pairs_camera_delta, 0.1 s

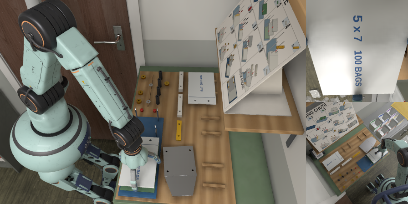R -54 247 933, 8 65 75, 80 41 -44, 138, tips 0 -80 146, 70 42 147, -60 36 147. Base. Camera 932, -6 -65 -76

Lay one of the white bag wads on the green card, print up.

position x=+0 y=+3 z=+4 rotation rx=+0.1 ry=+0.0 rz=+0.0 grip=-15 thumb thumb_x=-1 thumb_y=+6 thumb_z=+2 index index_x=-9 index_y=-6 index_z=+4 middle middle_x=+7 middle_y=-3 middle_z=+1 | base forward=+0 left=+0 turn_left=+0.0
